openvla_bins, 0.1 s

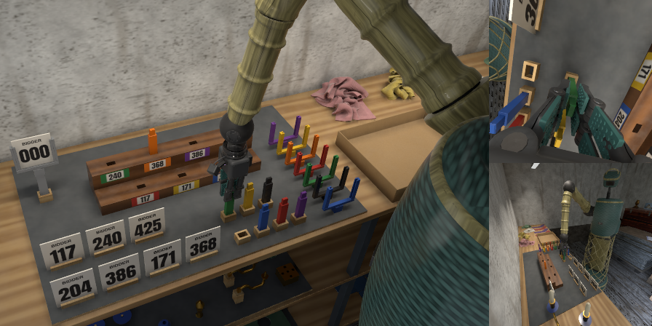R -39 80 1426, -8 74 67, -45 -62 64, 13. Base. Camera 1121, 8 -75 -66

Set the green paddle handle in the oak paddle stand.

127 115 118 128 128 128 1 128 128 128
